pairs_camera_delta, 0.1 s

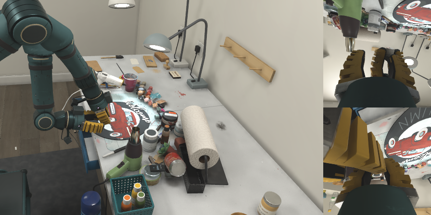R -224 42 1137, 24 76 61, -21 -57 79, 19. L -242 55 1097, 87 8 49, -37 -56 74, 52. Camera 844, 13 -82 -55

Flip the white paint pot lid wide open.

R: position x=+0 y=+0 z=+0 grip=-7 | L: position x=+1 y=-5 z=-4 rotation rx=+3.1 ry=+5.6 rz=-6.2 grip=-2
